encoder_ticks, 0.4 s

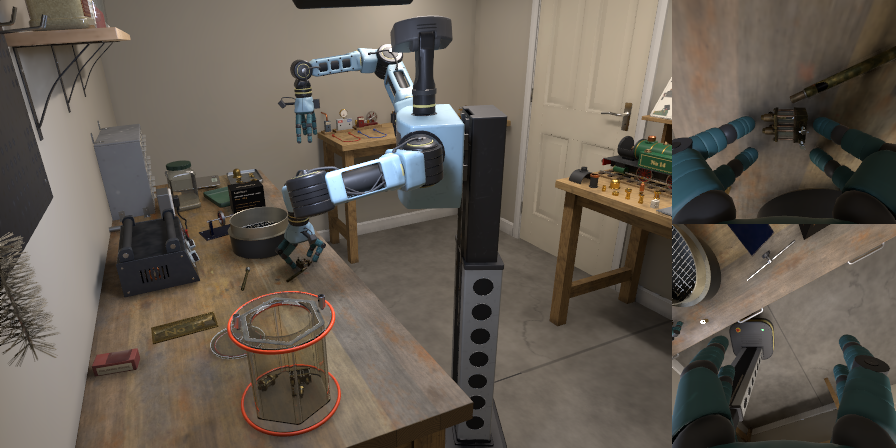R joints -15 133 23 99 -49 86 -68, 438 -334 299, -1 0 -100, 1 -100 0, 112, tips 19 -66 131, 19 66 131, -19 66 131, -19 -66 131. L joints 86 33 -106 109 -101 70 115, 415 71 3, 4 -6 -100, 80 60 -1, 53, tips 19 35 117, 19 -35 118, -19 -35 118, -19 35 118. Torso joints 753. Base. Camera 139 1324 642, 12 -92 -38, -99 -11 -6
1876,3562,2310,3174,1493,3031,1272,112,19,-66,131,19,66,131,-19,66,131,-19,-66,131,3023,2424,837,3284,894,2839,3352,53,19,35,117,19,-35,118,-19,-35,118,-19,35,118,753,0,0,2048

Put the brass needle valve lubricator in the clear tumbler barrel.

1870,3566,2313,3169,1494,3031,1270,112,19,-66,131,19,66,131,-19,66,131,-19,-66,131,3012,2421,830,3273,884,2826,3348,31,19,23,109,19,-23,109,-19,-24,109,-19,24,109,753,0,0,2048
